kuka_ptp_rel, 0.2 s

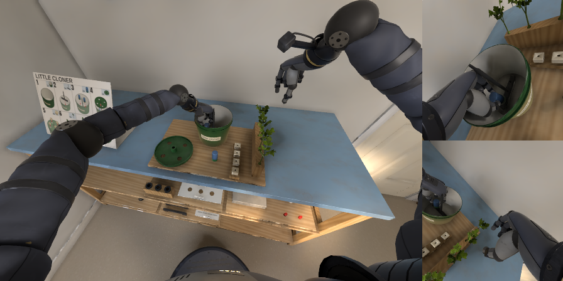R joints 89 57 -61 109 70 -92 46, 548 -270 304, 0 0 -100, 100 -1 0, 29, tips 15 16 124, 15 77 125, 6 44 74, -10 40 66, -21 39 60. L joints 81 14 -87 62 89 -48 -11, 661 -28 85, 1 -2 -100, -55 83 -2, 7, tips 16 -30 124, 16 -60 125, 7 -45 63, -10 -43 56, -22 -42 51. Torso joints 702. Camera 130 -7 562, 67 -5 -74, -8 -100 0

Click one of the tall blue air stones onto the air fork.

R: PTP_REL {A1 -0.08, A2 -0.08, A3 -0.07, A4 -0.25, A5 -0.07, A6 0.13, A7 -0.14}
R: GRIP(29.5)
L: PTP_REL {A1 -0.08, A2 -0.23, A3 0.05, A4 -0.49, A5 0.17, A6 -0.03, A7 -0.35}
L: GRIP(0.0)
